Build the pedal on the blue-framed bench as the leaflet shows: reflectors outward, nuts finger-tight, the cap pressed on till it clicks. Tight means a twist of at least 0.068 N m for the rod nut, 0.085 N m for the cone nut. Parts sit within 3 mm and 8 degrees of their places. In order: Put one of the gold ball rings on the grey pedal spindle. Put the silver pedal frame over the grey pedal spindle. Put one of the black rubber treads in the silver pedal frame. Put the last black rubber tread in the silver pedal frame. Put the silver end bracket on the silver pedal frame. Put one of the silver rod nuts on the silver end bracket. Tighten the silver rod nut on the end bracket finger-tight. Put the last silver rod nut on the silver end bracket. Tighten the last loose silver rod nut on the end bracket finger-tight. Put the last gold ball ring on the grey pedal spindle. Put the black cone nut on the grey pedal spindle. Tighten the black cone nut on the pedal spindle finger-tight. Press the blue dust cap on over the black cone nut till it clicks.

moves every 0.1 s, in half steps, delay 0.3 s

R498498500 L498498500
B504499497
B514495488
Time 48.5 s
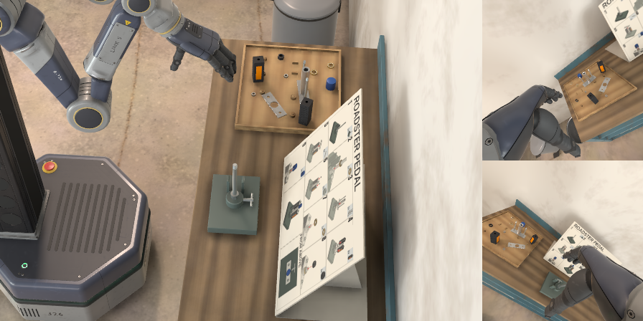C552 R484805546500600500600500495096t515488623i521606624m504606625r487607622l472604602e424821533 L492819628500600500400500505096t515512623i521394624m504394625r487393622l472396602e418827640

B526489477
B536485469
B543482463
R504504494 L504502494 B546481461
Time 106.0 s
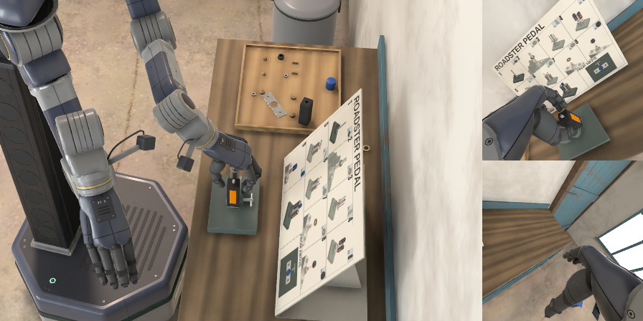C552 R452805433500600500536500407096t515488623i521606624m504606625r487607622l472604602e429821489 L501848503502600498400502506038t515480624i524427626m506427625r490459564l478460557e455815581

L533482558500470500500l501500501
L540508572500466500500
L542518576500466500500
L544520576502466502500
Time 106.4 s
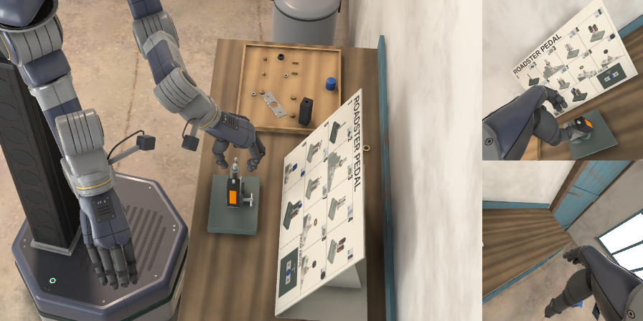C552 R452805433500600500536500407096t515488623i521606624m504606625r487607622l472604602e429821489 L504836508502600498400502496038t515480624i524427626m506427625r490459566l478461559e457814579

L544520576502466502500
L542520576500464500500
L542520576500464500500
L542518576500466500500
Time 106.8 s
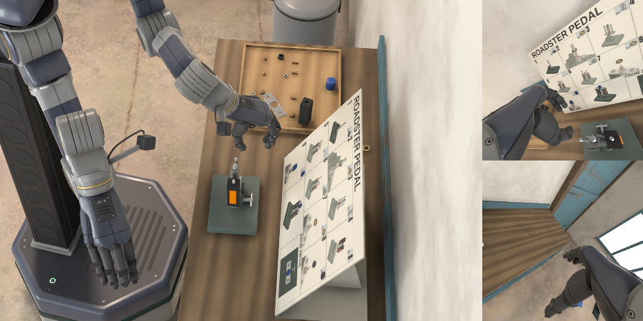C552 R452805433500600500536500407096t515488623i521606624m504606625r487607622l472604602e429821489 L515840526502600499405501467038t515480624i524427626m506427625r490459566l479461560e458817586

L542520576500466500500
L542520574500466500500
L544518574500466500500
L544520576500464502500
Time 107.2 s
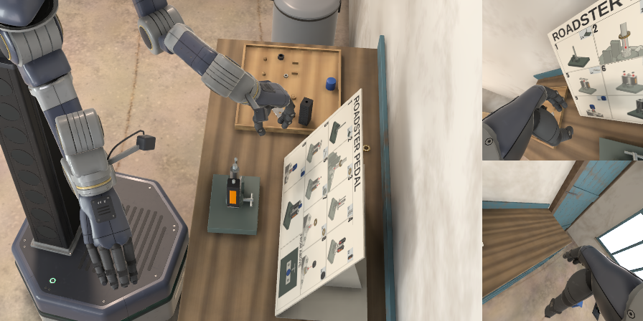C552 R452805433500600500536500407096t515488623i521606624m504606625r487607622l472604602e429821489 L525844542502600499418501443038t515480624i524427626m506427625r490459566l479461560e460819590

L542520576500464502500
L542520576500466500500
L542522576500466500500
L536530564500472500500
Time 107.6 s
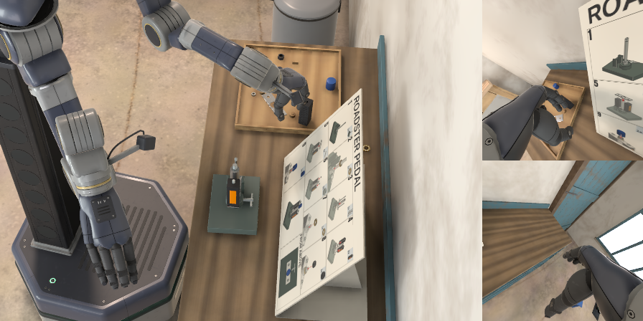C552 R452805433500600500536500407096t515488623i521606624m504606625r487607622l472604602e429821489 L534849557501600499434500425038t515480624i524427626m506427625r490459566l479461560e462818592

L522540541500482500500
L509534522502490500500
L502514508
L498502502
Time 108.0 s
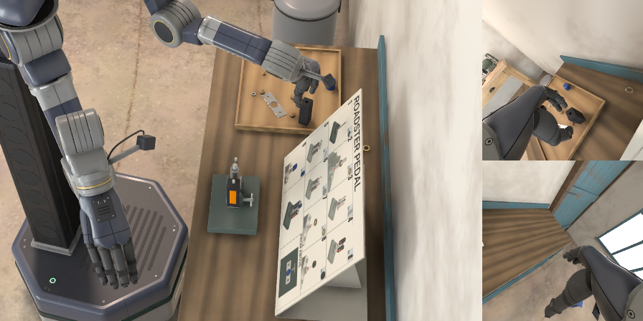C552 R452805433500600500536500407096t515488623i521606624m504606625r487607622l472604602e429821489 L543855572500600499454499411038t515480624i524427626m506427625r490459566l479461560e467817594

hold
hold
hold
hold
